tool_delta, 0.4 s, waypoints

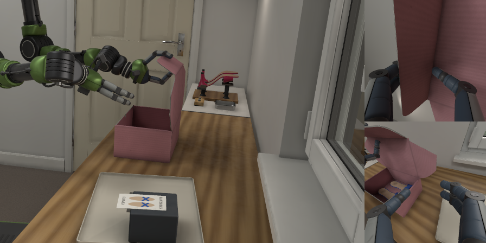R -154 304 1313, 82 43 38, 42 0 -91, 60, tips 0 -39 146, 12 38 146, -12 38 146. L -22 243 1590, 95 -30 -10, 30 96 -3, 37, tips 0 22 143, 12 -32 146, -12 -32 146. Base. Camera 555, 2 27 96, 100 -9 0

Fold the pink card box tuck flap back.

R500500500500500500499t500500500i500500500m500499500 L500540478495500500502t500502500i500501500m500501500 B500500500
